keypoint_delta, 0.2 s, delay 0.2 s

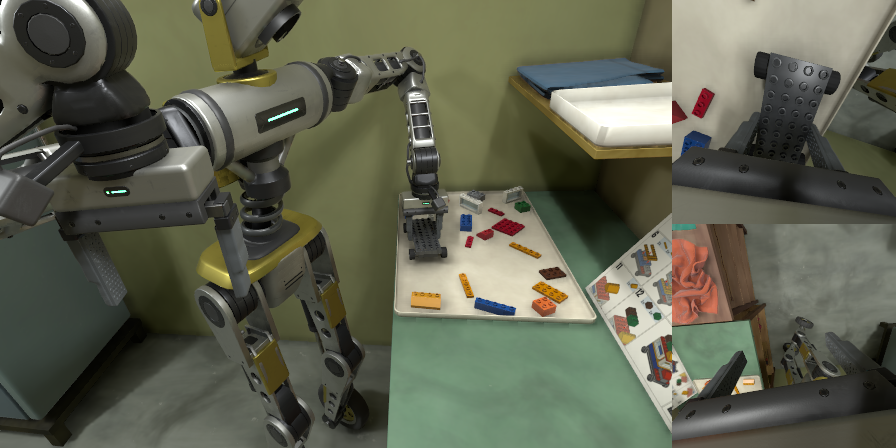R -169 208 271, 0 100 0, -100 0 2, 110. L 178 562 861, 0 100 0, -100 0 4, 62. Base. Camera 609, -5 51 86, 99 10 0

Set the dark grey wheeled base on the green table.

R500500500 L507475430510499503490499495
